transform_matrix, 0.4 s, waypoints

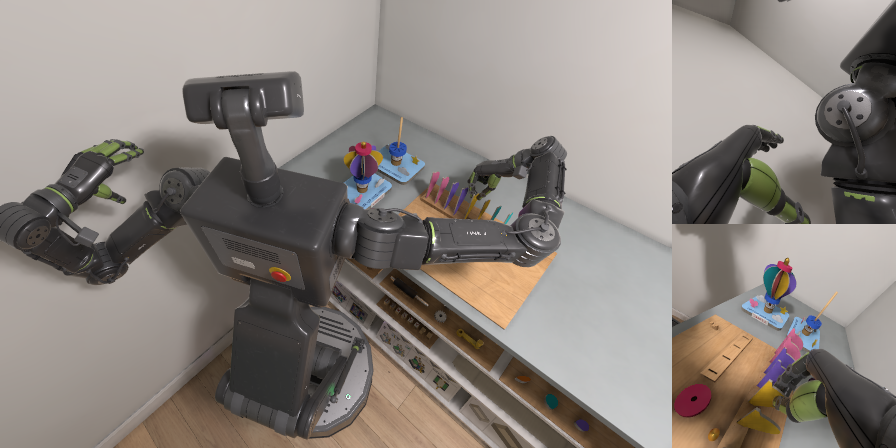R 447 -432 111, -17 9 -98, 41 91 1, 1, tips 15 38 125, 24 54 126, 6 54 126, -10 40 66, -21 39 60. L 9 342 374, 69 14 -71, -73 17 -66, 96, tips 15 12 123, 21 -106 124, 4 -106 125, -13 -107 122, -28 -104 102. Base. Camera -345 -292 879, 57 23 -79, 33 -94 -4
right matrix: -0.894 0.413 -0.173 0.447 0.403 0.911 0.089 -0.432 0.194 0.010 -0.981 0.111; gripper: 0.001; thumb: 0.015 0.038 0.125; index: 0.024 0.054 0.126; middle: 0.006 0.054 0.126; ring: -0.010 0.040 0.066; little: -0.021 0.039 0.060
left matrix: -0.029 -0.727 0.686 0.009 -0.974 0.174 0.143 0.342 -0.223 -0.664 -0.713 0.374; gripper: 0.096; thumb: 0.015 0.012 0.123; index: 0.021 -0.106 0.124; middle: 0.004 -0.106 0.125; ring: -0.013 -0.107 0.122; little: -0.028 -0.104 0.102
base: 0.000 0.000 0.000

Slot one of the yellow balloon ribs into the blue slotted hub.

right matrix: -0.894 0.413 -0.173 0.447 0.403 0.911 0.089 -0.431 0.194 0.010 -0.981 0.141; gripper: 0.000; thumb: 0.015 0.045 0.123; index: 0.024 0.051 0.125; middle: 0.006 0.054 0.125; ring: -0.010 0.040 0.063; little: -0.021 0.039 0.057
left matrix: -0.030 -0.728 0.685 0.009 -0.974 0.174 0.142 0.342 -0.222 -0.664 -0.714 0.374
